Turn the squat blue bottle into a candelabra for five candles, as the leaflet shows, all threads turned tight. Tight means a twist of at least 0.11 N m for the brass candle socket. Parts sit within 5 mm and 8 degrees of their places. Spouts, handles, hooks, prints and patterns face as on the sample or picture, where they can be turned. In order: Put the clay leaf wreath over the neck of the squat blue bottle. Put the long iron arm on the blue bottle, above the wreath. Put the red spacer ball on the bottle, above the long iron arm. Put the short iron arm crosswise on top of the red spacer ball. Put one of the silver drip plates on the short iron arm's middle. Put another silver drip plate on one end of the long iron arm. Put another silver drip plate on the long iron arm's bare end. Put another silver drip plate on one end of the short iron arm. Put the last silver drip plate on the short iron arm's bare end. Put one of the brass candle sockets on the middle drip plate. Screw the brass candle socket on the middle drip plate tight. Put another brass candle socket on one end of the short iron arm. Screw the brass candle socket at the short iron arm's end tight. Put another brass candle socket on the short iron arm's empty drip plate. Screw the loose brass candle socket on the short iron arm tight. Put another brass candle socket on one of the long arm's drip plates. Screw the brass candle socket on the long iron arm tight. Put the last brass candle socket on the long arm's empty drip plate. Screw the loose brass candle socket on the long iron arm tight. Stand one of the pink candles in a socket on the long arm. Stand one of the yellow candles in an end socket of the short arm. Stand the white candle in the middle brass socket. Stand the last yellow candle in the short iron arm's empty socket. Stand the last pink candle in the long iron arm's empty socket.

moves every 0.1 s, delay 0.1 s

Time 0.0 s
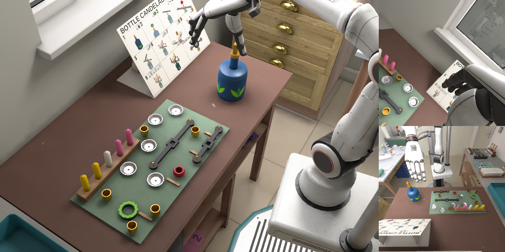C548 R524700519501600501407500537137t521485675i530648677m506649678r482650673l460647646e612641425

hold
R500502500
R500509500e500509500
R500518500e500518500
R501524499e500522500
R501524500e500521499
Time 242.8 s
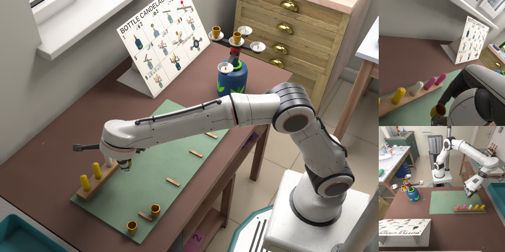C548 R455752447499600499502501600010t521546676i522589678m509564588r485560580l469560572e561677427

R536478533501504499500r500501499
R536479533500503499500
R537479534500504499500
R537479534501504499500
R537480534501504499500
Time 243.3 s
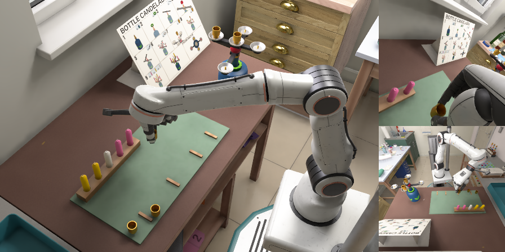C548 R475740465499600499509501600010t521546676i522589678m509564588r486561579l469560572e579669433

R536481533501504499500
R536481534501504499500
R536481534501504499500
R537481534500504499500
R536481534500504499500
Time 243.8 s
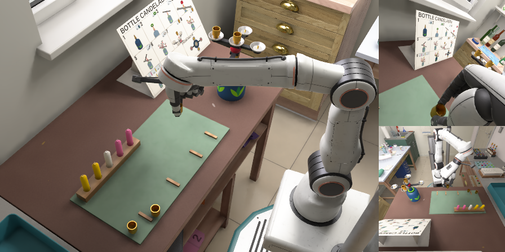C548 R495730483499600499516501599010t521546676i522589678m509564588r486561579l469560572e596665435

R536482534501504499500
R537482535501504498500
R536482534501503499500
R536483534501503499500
R537483535501504499500
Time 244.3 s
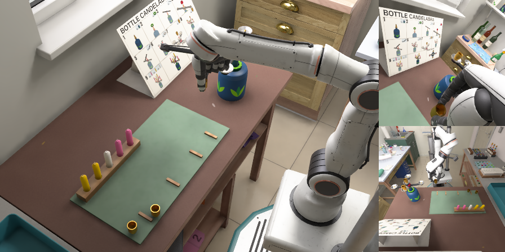C548 R514721502499600499522501598010t521546676i522589678m509564588r486561579l469560572e608665433

R536484535501504499500
R537484535501504499500
R537484535501504499500
R537484535501504499500
R536485535501504499500
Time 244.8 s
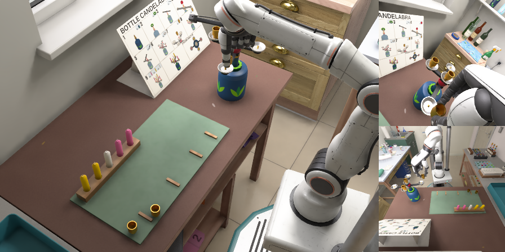C548 R535712520499600498529502596010t521546676i522589678m509564588r486561579l469560572e613665429

R537486535502504499500
R537488535502504499500
R536490534501504499500
R531495530501503499500
R525499525501502499500
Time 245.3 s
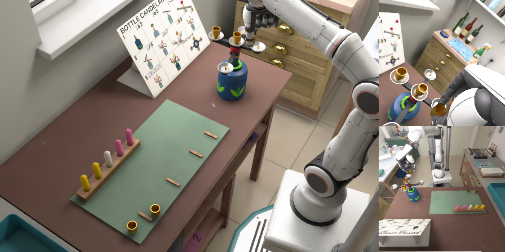C548 R555706538500600499535501594010t521546676i522589678m509564588r486561579l469560572e611665428

R517502517501502500500
R510505510
R505505504502501499500
hold
R500500500
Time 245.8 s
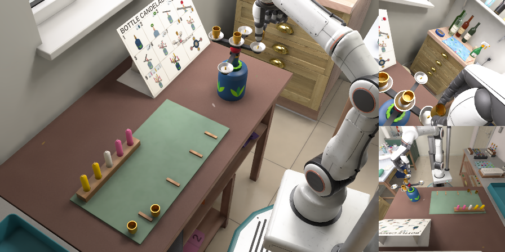C548 R562708545500600499537501593010t521546676i522589678m509564588r486561579l469560572e610665428

hold
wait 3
R499500499
hold
hold
hold
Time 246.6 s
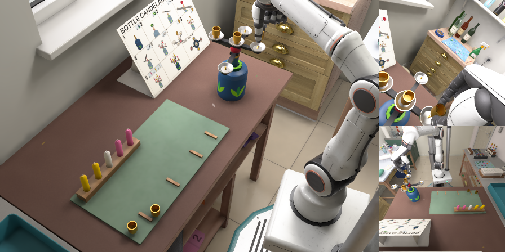C548 R561708545500600500537500593010t521546676i522589678m509564588r486561579l469560572e610665428

R500501500
R500503499
R500504499
R500505499
R500506500
R500505500t502514496
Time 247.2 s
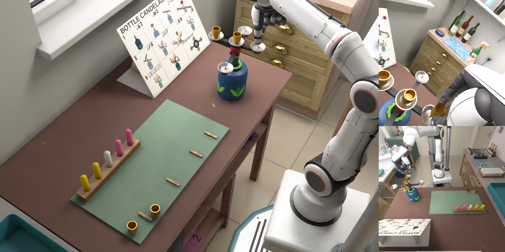C548 R561710545500600500537500593010t521546676i522589678m509564588r486561579l469560572e610665428

R500504500
R500505499
R500505499
R500505500
R500505500
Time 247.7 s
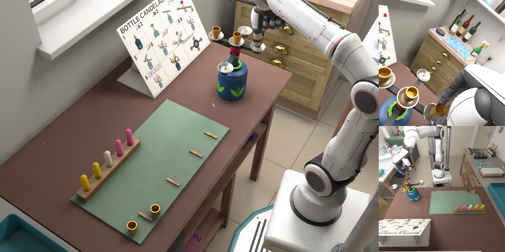C548 R561713545500600500537500593010t522546676i522589678m509564588r486561579l469560572e610665427

R501505500
R501504500
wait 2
Rt501508498i502492498m500500502r500499501l500500501
Rt500496500i500504500m500499503r500499503l500499502
Rt498495500i502505500m500499504r500499504l501499503
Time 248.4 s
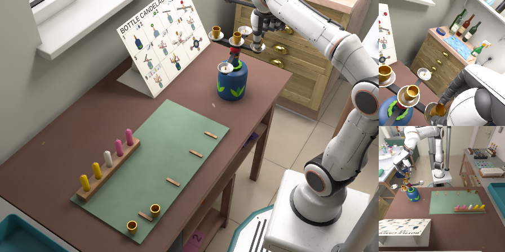C548 R561715545500600500537500593010t522545676i522589678m509564589r486560580l469560572e610665427

Rt491498500i507503500m500500504l501499503
Rt485503500i514497500m500500503r500500503
Rt483508500i516492500m500500502l501500502
Rt489509500i511491500m500500502r500500502
Rt499511500i502490499m500500502l500500502
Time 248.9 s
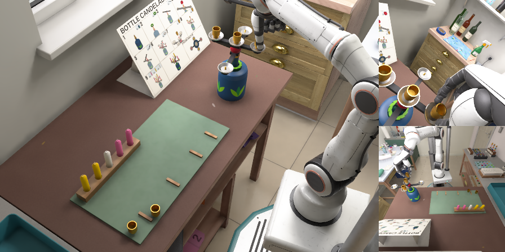C548 R561715545500600500537500593010t507545677i537589678m509563594r486560585l469558576e610665427

Rt508514499i495487497r500499501
Rt512515498i492485496m500500501r500499501
Rt513509499i493489496m500500501
Rt514509499r500500501
Rt514509497i494489495m500500501
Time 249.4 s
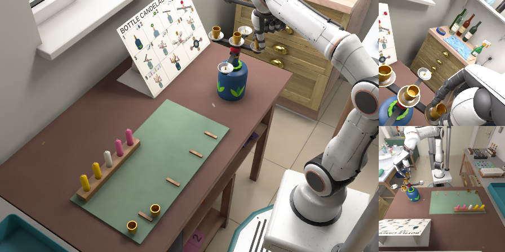C548 R561715545500600500537500593000t506552677i537583678m509563597r486559587l469558578e610665427

Rt513511497i493488495
Rt514512496i493488495l501499501
Rt513514495i493487494r500500501
Rt513515495i494486495
Rt512516495i495485495
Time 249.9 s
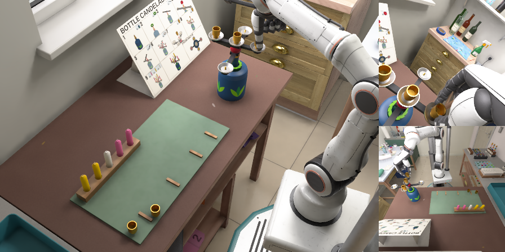C548 R561715545500600500537500593008t514547677i529587678m509563597r486559588l469557579e610665427

Ri498485495
Rt503500499i498501500m500500501
R499499500t501497499i499504500
Rt500496499i500505500
Rt495498500i505503500
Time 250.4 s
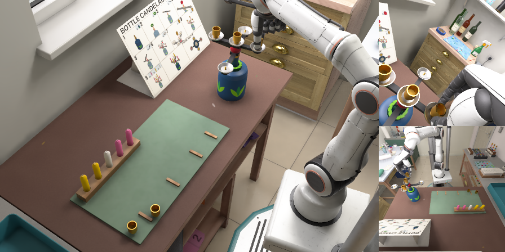C548 R561715545500600500537500593013t521543677i522591678m509563598r486559588l469557579e611665427

Rt488502500i512499500
Rt483507500i516494500
Rt485509500i514492500
Rt494510500i505491499
Rt505512499i497488497
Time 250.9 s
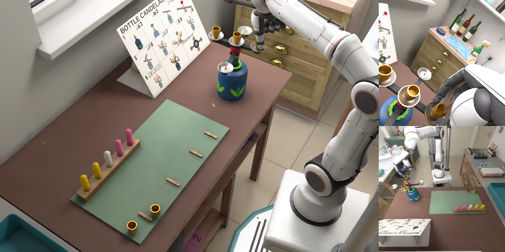C548 R561715545500600500537500593008t504547677i539588678m509563598r486559588l469557579e610665427

Rt512515498i493485496
Rt514509499i494489497
hold
Rt513509498i494489496
Rt513510497i494489495
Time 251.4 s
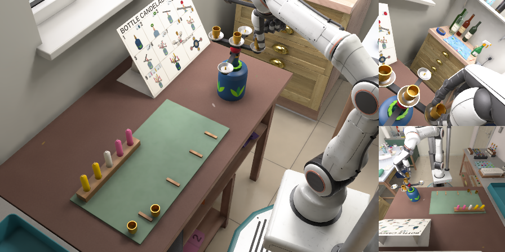C548 R561715545500600500537500593000t507551677i537583678m509563598r486559588l469557579e610665427

Rt514511496i493489495
Rt514513496i492488495
Rt514514495i493487495
Rt513516495i494486495
Rt512517494
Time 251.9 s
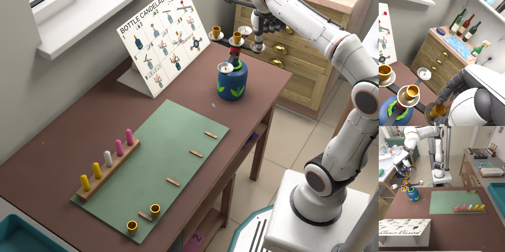C548 R561715545500600500537500593009t515546677i527587678m509563598r486559588l469557579e611665427

Rt504501499i496501499
Rt502498499i499504500
Rt501496500i500505500
Rt498498500i503503500
Rt491500500i509500500
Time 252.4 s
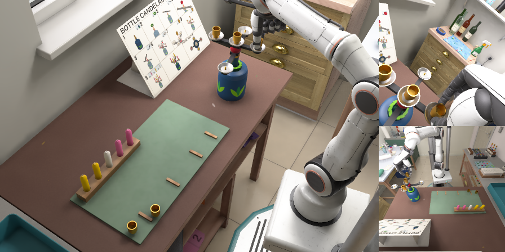C548 R561715545500600500537500593014t521542677i522592678m509563598r486559588l469557579e611665427

Rt484505500i515496500
Rt483509500i515492500
Rt490510500i509491500
Rt501511499i500489498
Rt510514498i494486496
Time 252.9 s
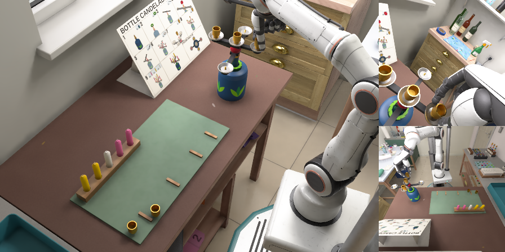C548 R561715545500600500537500593005t502549677i540586678m509563598r486559588l469557579e610665427

Rt512514497i493486495
Rt513509499i494489497
Rt513509499i494490497
Rt514509498i493490496
Rt514510497i493489495
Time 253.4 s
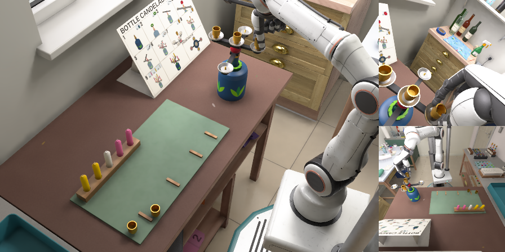C548 R561715545500600500537500593000t507552677i537583678m509563598r486559588l469557579e610665427

Rt515512496i493488495
Rt515514495i494487494
Rt514515495i494486495
Rt513517495i496485495
Ri498485495
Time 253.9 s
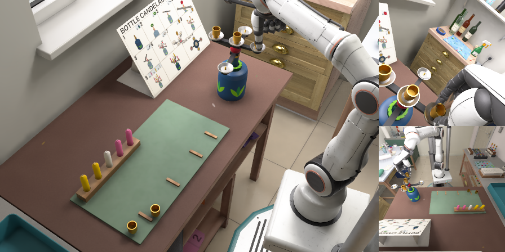C548 R562715545500600500537500593009t516545677i526588678m509563598r486559588l469557579e611665427

Rt503499499i498502499
Rt501496499i499505500
Rt499496499i501505500
Rt493499500i506502500
Rt486503500i513498500
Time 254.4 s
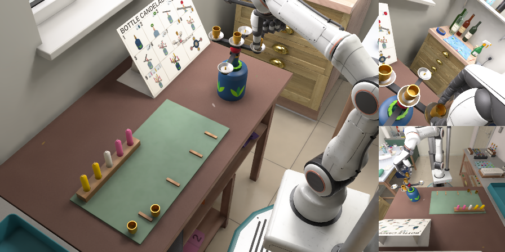C548 R561715545500600500537500593015t522541676i522593678m509563598r486559588l469557579e610665427

Rt483508500i516493500
Rt487509500i512491500
Rt497510500i504490499
Rt507513499i496488497
Rt512515498i493485496
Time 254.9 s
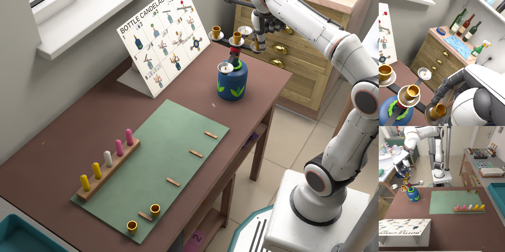C548 R561715545500600500537500593002t502550677i541584678m509563598r486559588l469557579e610665427

Rt513510499i493489497
Rt513509499
Rt514509498i494490496
Rt514511497i493489495
Rt515512496i493489495
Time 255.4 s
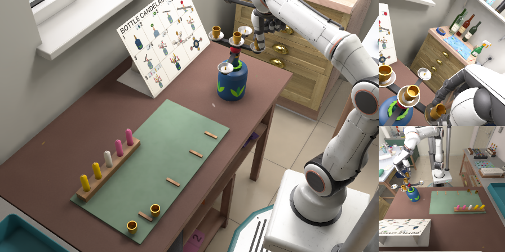C548 R561715545500600500537500593002t507550677i536583678m509563598r486559588l469557579e610665427

Rt515513496i493488495
Rt514515495i494487495
Rt513516495i495486495
Ri496485495
Rt503500499i497501499
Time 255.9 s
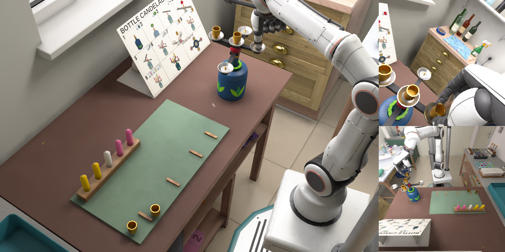C548 R561715545500600500537500593010t519545677i525588678m509563598r486559588l469557579e611665427

Rt501497499i499504500
Rt499496499i500505500
Rt496498500i504503500
R500500500t489501500i510500500
Rt483506500i515495500
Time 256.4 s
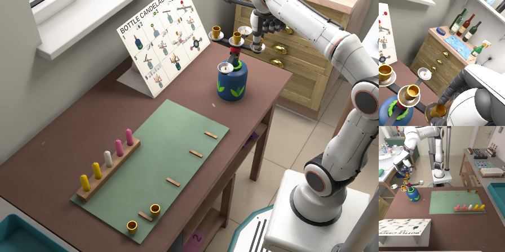C548 R561715545500600500537500593016t521541677i523593678m509563598r486559588l469557579e610665427

Rt484509500i515492500
Rt492510499i507491499
Rt503512499i499489498
Rt511514498i494486496
Rt512514498i493486496
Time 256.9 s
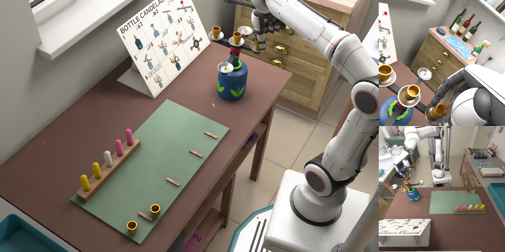C548 R561715545500600500537500593000t503552676i540582677m509563598r486559588l469557579e610665427

Rt514509499i494490497
Ri494490496
Rt514510498i494489496
Rt514511497i493489495
Rt514512496i492488495
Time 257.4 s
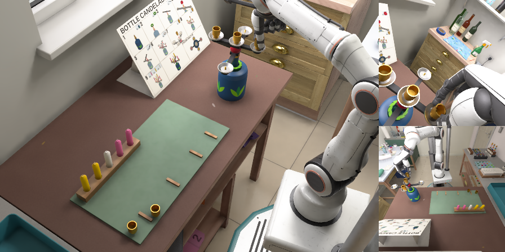C548 R561715545500600500537500593003t508550677i535584678m509563598r486559588l469557579e610665427

Rt515514495i493487495
Rt513516495i494486495
Rt512517494i496486495
hold
Rt502499499i498503500
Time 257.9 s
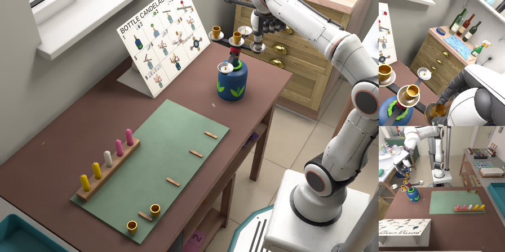C548 R561715545500600500537500593010t519544677i523588678m509563598r486559588l469557579e610665427

Rt501496499i500506500
Rt499497500i502505500
Rt492499500i508502500
Rt485504500i514497500
Rt483508500i516492500
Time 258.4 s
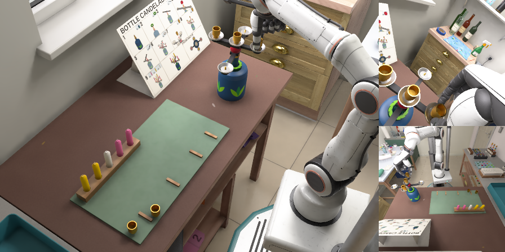C548 R561715545500600500537500593016t519541677i525593678m509563598r486559588l469557579e610665427

Rt489510500i511491500
Rt499511500i502490499
Rt508514499i495487497
Rt511515497i492485495
Rt513509499i494490497
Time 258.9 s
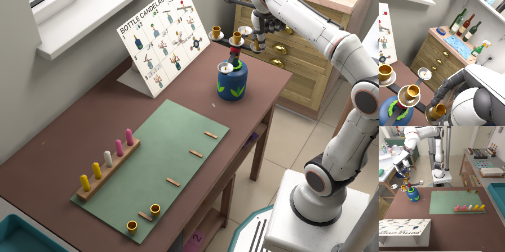C548 R561715545500600500537500593000t504553677i539581677m509563598r486559588l469557579e610665427

Rt513509498i494490496
Rt514509498i494490496
Rt514511497i494489495
Rt514512496i493489495
Rt515514496i493488495
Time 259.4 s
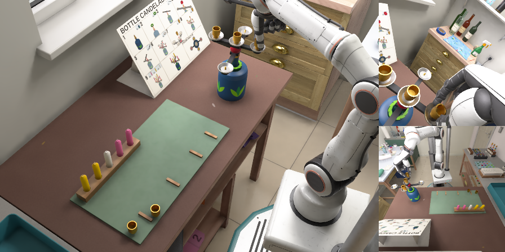C548 R561715545500600500537500593004t509549677i534584678m509563598r486559588l469557579e610665427

Rt514515495i493487495
Rt513517495i495486495
Rt511518494i497485495
Rt503500499i497502500
Rt501497499i499505500
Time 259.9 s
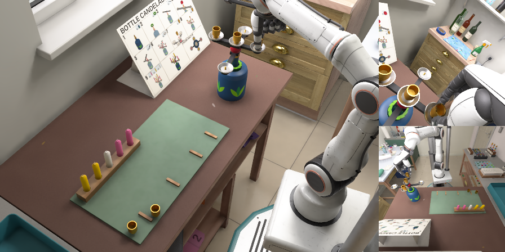C548 R561715545500600500537500593010t520544677i523588678m509563598r486559588l469557579e611665427

Rt500497499i500505500
Rt495499500i505503500
Rt488502500i512499500
Rt483507500i516494500
Rt485509500i514492500
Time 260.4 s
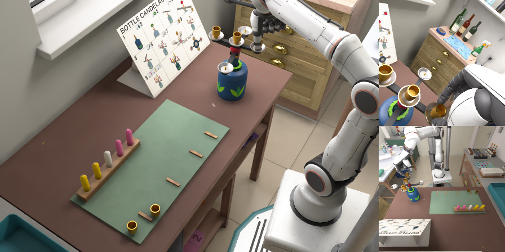C548 R561715545500600500537500593015t515542677i528593678m509563598r486559588l469557579e610665427

Rt495510500i506491499
Rt505512499i497488498
Rt512515498i493485496
Rt514510499i494489497
Ri494490496
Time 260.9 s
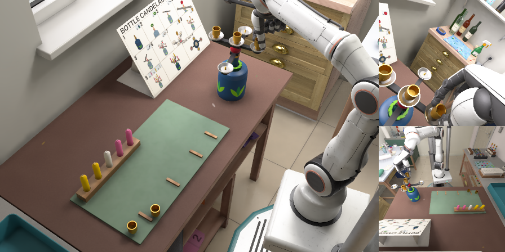C548 R561715545500600500537500593000t504553677i538581678m509563598r486559588l469557579e610665427

Rt514509498i494490496
Rt514510497i494490495
Rt514511496i493489495
Rt515513496i493488495
Rt515514495i493487495
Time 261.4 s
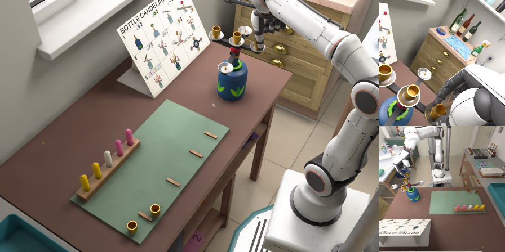C548 R561715545500600500537500593005t510548677i533585678m509563598r486559588l469557579e610665427

Rt514516495i495486495
Ri496486495
Rt504501499i496501500
Rt502498499i498504500
Rt501497499i500505500
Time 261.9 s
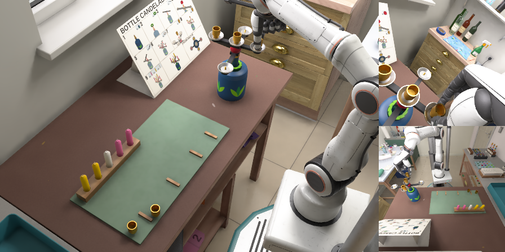C548 R561716545500600500537500593011t521544677i522589678m509563598r486559588l469557579e611665427

Rt498498500i503504500
Rt490500500i509501500
Rt484505500i515496500
Rt484509500i516492500
Rt491509500i509491500
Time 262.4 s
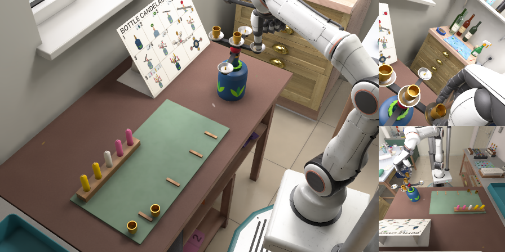C548 R561715545500600500537500593014t511542677i532592678m509563598r486559588l469557579e610665427

Rt501511499i500489498
Rt509514498i494486496
Rt512515498i493485496
Rt513510499i494489497
Rt514509499i494490496
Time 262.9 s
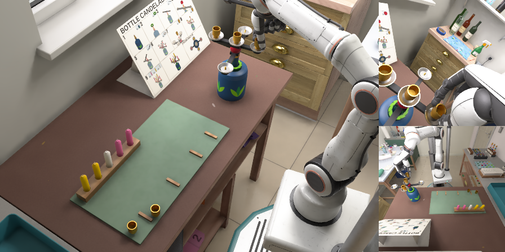C548 R561715545500600500537500593000t504553676i538581677m509563598r486559588l469557579e610665427

Rt515510498i494490495
Rt515511497i493490495
Rt515512496i492489495
Rt515513495i492488495
Rt514515495i494486495
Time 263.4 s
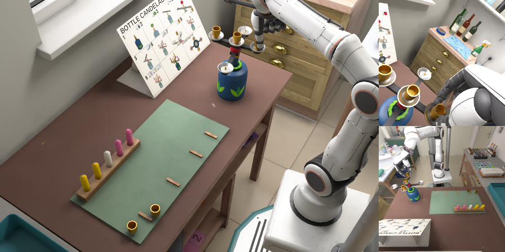C548 R561715545500600500537500593006t512547677i531586678m509563598r486559588l469557579e610665427

Rt511517495i496485495
Rt509518494
Rt502499499i498502500
Rt501496499i500505500
Rt499497500i501505500
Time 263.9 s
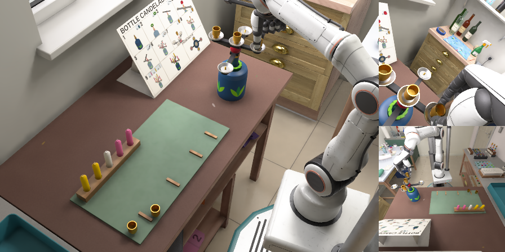C548 R561716545500600500537500593011t522544677i522588678m509563598r486559588l469557579e611665427

Rt493499500i506503500
Rt486503500i513498500
Rt483508500i516493500
Rt487509500i512491500
Rt497510500i504491499
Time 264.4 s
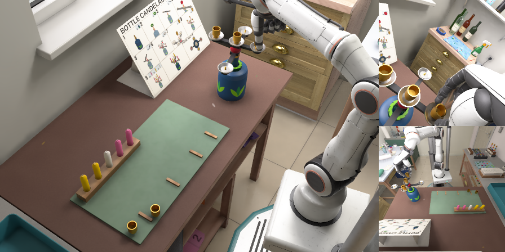C548 R561715545500600500537500593011t508544677i535590678m509563598r486559588l469557579e610665427

Rt506513499i496488497
Rt512515498i493485496
Rt514510499i494489497
Ri494490496
Rt514510498i494490496
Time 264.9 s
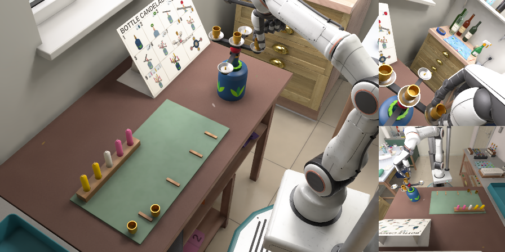C548 R561715545500600500537500593000t505552677i538582678m509563598r486559588l469557579e610665427

Rt513511496i493489495
Rt514512496i493489495
Rt514514495i493488494
Rt513515495i494487495
Rt512517494i495486495
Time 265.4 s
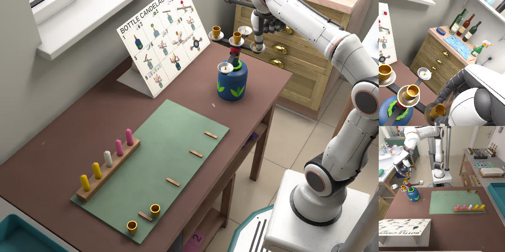C548 R561715545500600500537500593008t514546677i530587678m509563598r486559588l469557579e610665427

Rt511518495
Rt503500499i497502500
Rt502498499i499505500
Rt501497499i500505500
R500500500t497498500i504503500
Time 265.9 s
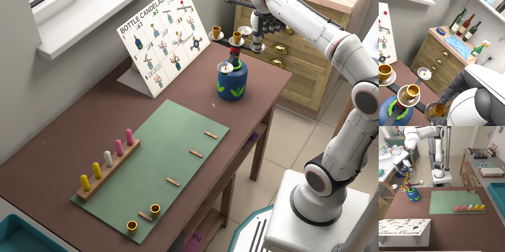C548 R561715545500600500537500593013t521543677i522590678m509563598r486559588l469557579e611665427

Rt489501500i510500500
Rt483506500i515495500
Rt484509500i515492500
Rt492510500i507491500
Rt503512499i499489498
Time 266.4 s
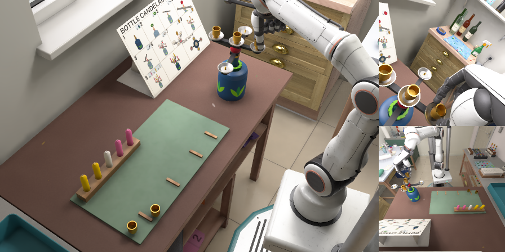C548 R561716545500600500537500593009t505546677i538588678m509563598r486559588l469557579e610665427

Rt510514498i493485496
Rt512514498i493486496
Rt513509499i494490497
Rt514509499i494490496
Rt514510497i493490495
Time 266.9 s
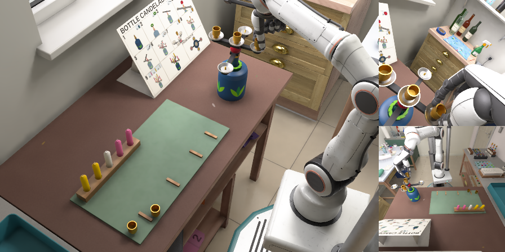C548 R561716545500600500537500593000t506552677i537582678m509563598r486559588l469557579e610665427

Rt514511497i493489495
Rt514512496i493488495
Rt514514495i494487495
Rt514516495i495486495
Rt512517494i496486495
